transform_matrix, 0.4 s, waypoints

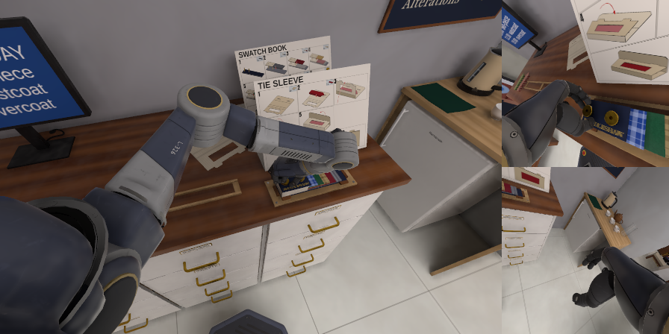R 252 -452 239, 0 0 -100, 99 -17 0, 63, tips 15 8 124, 24 85 125, 6 86 125, -10 40 66, -21 39 60. L 517 69 61, 0 0 -100, -18 -98 0, 27, tips 15 -26 124, 24 -68 125, 6 -68 125, -10 -40 63, -22 -40 56. Base. Head 21 50. Camera 106 26 607, 60 23 -77, 36 -93 0
right matrix: 0.170 0.985 -0.004 0.252 0.985 -0.170 -0.002 -0.452 -0.003 -0.004 -1.000 0.239; gripper: 0.063; thumb: 0.015 0.008 0.124; index: 0.024 0.085 0.125; middle: 0.006 0.086 0.125; ring: -0.010 0.040 0.066; little: -0.021 0.039 0.060
left matrix: 0.983 -0.185 0.003 0.517 -0.185 -0.983 -0.002 0.069 0.004 0.002 -1.000 0.061; gripper: 0.027; thumb: 0.015 -0.026 0.124; index: 0.024 -0.068 0.125; middle: 0.006 -0.068 0.125; ring: -0.010 -0.040 0.063; little: -0.022 -0.040 0.056
base: 0.000 0.000 0.000
head: 0.366 0.874

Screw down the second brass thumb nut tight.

right matrix: 0.160 0.987 -0.003 0.251 0.987 -0.160 -0.005 -0.452 -0.006 -0.002 -1.000 0.239; gripper: 0.062; thumb: 0.015 0.007 0.124; index: 0.024 0.086 0.125; middle: 0.007 0.086 0.125; ring: -0.010 0.041 0.065
left matrix: 0.990 0.139 0.001 0.517 0.139 -0.990 0.003 0.069 0.001 -0.003 -1.000 0.061; gripper: 0.019; thumb: 0.015 -0.029 0.124; index: 0.024 -0.063 0.125; middle: 0.006 -0.064 0.125; ring: -0.010 -0.040 0.065; little: -0.021 -0.039 0.060
head: 0.367 0.872
